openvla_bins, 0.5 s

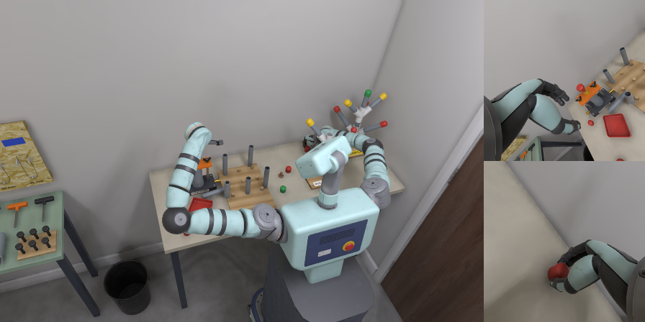R 368 -71 2028, -3 69 72, -48 -64 60, 24, tips 13 19 104, 20 55 105, 5 55 105. L -172 -33 1411, -4 70 72, 31 69 -65, 41, tips 13 -12 105, 20 -66 105, 5 -66 105. Base. Camera 1417, 3 -69 -72

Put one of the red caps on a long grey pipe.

126 77 72 129 100 101 27 128 130 128 128 127 128 128 128 128 128 128 128 128 128 128 129 128 128 128 128 128 128 128 128 128 128 128 128
